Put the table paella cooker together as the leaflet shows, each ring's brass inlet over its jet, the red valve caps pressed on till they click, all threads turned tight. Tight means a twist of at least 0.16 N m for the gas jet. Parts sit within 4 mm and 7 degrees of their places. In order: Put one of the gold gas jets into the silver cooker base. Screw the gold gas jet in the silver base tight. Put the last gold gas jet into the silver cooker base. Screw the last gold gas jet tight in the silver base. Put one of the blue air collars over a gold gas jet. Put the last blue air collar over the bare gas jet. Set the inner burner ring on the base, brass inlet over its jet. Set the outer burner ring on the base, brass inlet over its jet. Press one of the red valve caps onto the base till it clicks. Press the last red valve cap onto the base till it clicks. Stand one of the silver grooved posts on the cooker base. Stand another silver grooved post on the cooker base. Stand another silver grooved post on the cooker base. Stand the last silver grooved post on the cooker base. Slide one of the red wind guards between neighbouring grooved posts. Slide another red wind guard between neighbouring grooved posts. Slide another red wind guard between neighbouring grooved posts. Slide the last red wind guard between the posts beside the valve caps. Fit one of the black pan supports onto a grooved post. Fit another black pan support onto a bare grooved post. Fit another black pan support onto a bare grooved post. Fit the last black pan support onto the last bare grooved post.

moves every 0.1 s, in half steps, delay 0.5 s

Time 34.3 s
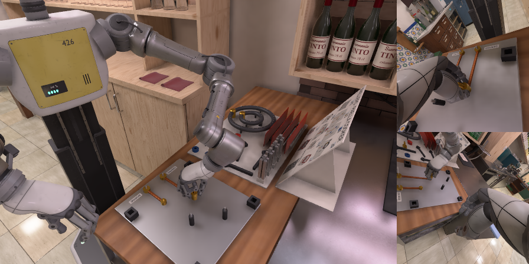C535 R429615327500600500600500505038t514524634i525578635m506578635r489578631e317573312 L489660388501600499600499492016t516465634i526433635m507433635r489453560e512585469

L496496501501616498500t500489497e485428427
L498496501501616498500t500489497e487440444
L498496501502584499500t500490497
L497496503502540499500t500490497m500506498
Lt500490497
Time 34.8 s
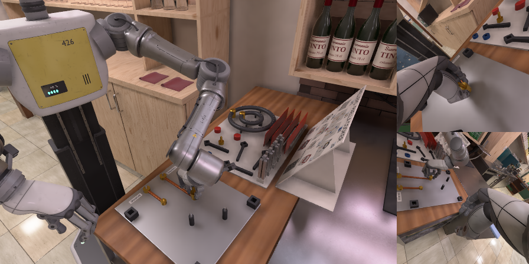C535 R429615327500600500600500505038t514524634i525578635m506578635r489578631e316573312 L489660388499600499545500411016t516465634i526433635m507433635r489453560e506581446

Lt500490497
Lt500491497m500505498
Lt500496499i500502499m500502499
Lt500500501i500499500m500499500
Lt500501500
